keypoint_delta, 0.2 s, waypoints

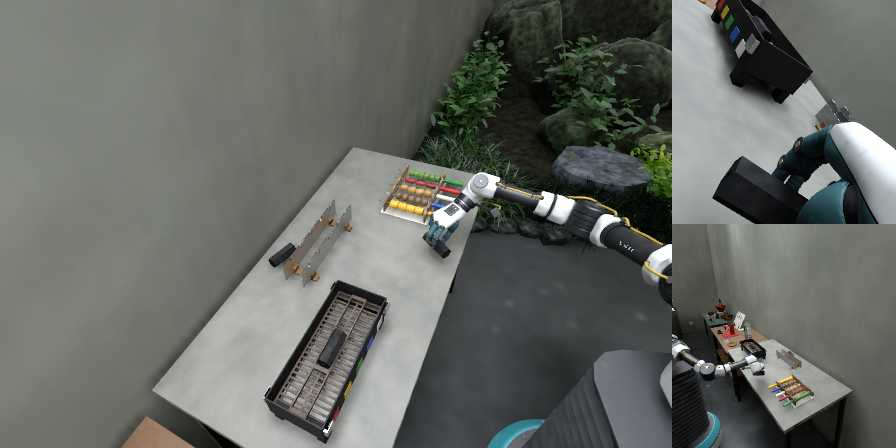R 283 949 872, -29 94 -17, -82 -33 -47, 32, tips 15 23 124, 23 70 125, 6 70 125, -10 41 57, -22 42 52. Base. Camera 1030, -4 69 72, 100 6 0

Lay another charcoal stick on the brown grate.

R470461467488496497509507518t501517496i499491498m500492497r499501499l500500500 B500500500
